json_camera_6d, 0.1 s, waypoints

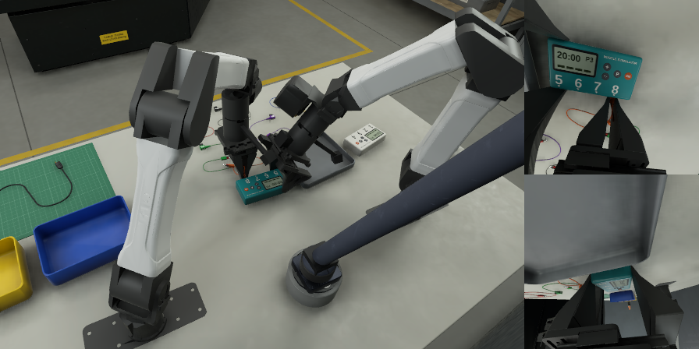R 43 12 828, -59 70 40, 42 69 -59, 60. L -43 4 825, -3 75 66, -91 26 -33, 7. Camera 631, 6 -68 -73
{"right": {"position": [0.043, 0.012, 0.828], "rotation": [0.687, 0.180, 0.704, 0.422, 0.690, -0.588], "gripper": 0.060}, "left": {"position": [-0.043, 0.004, 0.825], "rotation": [0.420, 0.610, -0.672, -0.907, 0.258, -0.332], "gripper": 0.007}}

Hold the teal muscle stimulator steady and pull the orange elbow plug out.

{"right": {"position": [0.043, 0.011, 0.827], "rotation": [0.692, 0.184, 0.698, 0.417, 0.688, -0.594], "gripper": 0.050}, "left": {"position": [-0.043, 0.004, 0.825], "rotation": [0.424, 0.616, -0.664, -0.905, 0.260, -0.336], "gripper": 0.000}}
